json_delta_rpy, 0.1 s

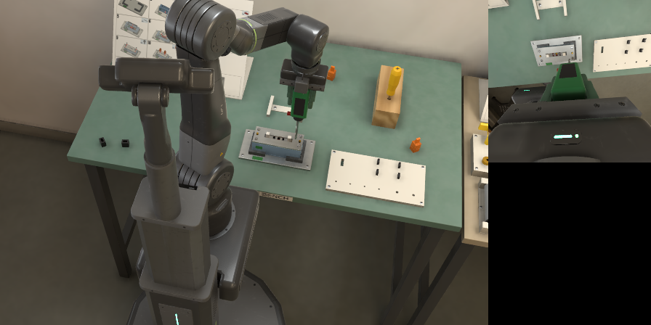R 331 -196 245, 0 0 -100, -2 -100 0, 42. Base. Camera -759 -253 1432, 59 11 -80, 20 -98 2

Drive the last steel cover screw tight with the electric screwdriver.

{"arm": {"position": {"x": -0.7, "y": -1.5, "z": 0.8}, "grip": 0.29}}
